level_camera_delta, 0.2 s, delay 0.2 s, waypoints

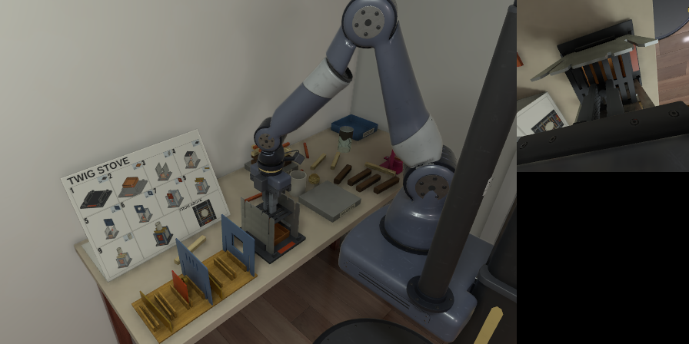R 27 634 814, 0 100 0, 67 0 -75, 12. Base. Camera 748, 0 54 84, 100 1 0

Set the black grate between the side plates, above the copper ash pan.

R500522500500498500488 B501500500
